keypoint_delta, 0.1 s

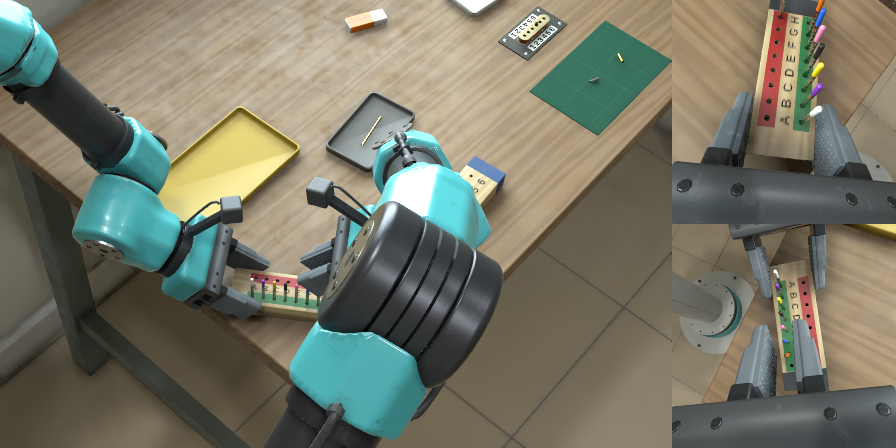R 32 1110 709, -70 71 9, 12 0 99, 18. L -49 1176 730, 82 57 -10, -12 1 -99, 50. Camera 2002, 4 82 58, 100 -5 0

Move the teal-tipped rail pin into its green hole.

R509497514500500499500500499 L500500500501500510499500490
